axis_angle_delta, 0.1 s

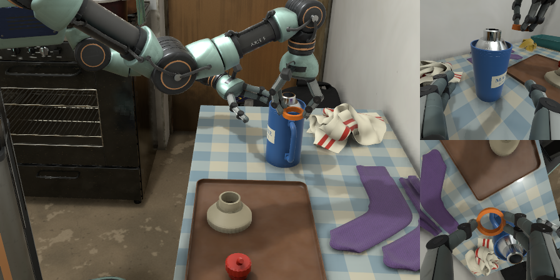R 620 -168 210, -1 0 -100, -71 70 1, 42, tips 0 -29 144, 12 30 146, -12 30 146. L 605 13 126, 51 -81 -29, -84 -54 0, 124, tips 0 72 145, 12 -70 147, -12 -70 147. Base. Camera 135 -1144 741, 23 83 -50, 96 -27 0

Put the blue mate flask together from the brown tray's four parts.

right position: 1.8 5.0 1.9; rotation: -0.03 -0.08 1.00 2.7; gripper: 2.8; thumb: 0.0 3.1 -1.3; index: 0.0 -2.7 -0.8; middle: 0.0 -2.6 -0.8
left position: 0.0 0.0 0.0; rotation: 0.15 -0.96 -0.22 0.1; gripper: 12.4; thumb: 0.0 0.0 0.0; index: 0.0 0.0 0.0; middle: 0.0 0.0 0.0
base: 0.0 0.0 0.0
